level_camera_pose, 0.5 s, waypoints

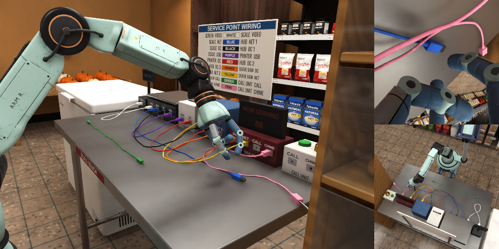R 114 288 707, 38 82 -44, 54 -58 -61, 34, tips 0 29 102, 20 12 147, -20 12 147. Base. Camera 1153, 0 28 96, 100 -1 0
R529572427538582456554442439034t500500500i500500500m500500500 B500500500

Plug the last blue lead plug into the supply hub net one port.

R531577425539581456553442439034i500500499
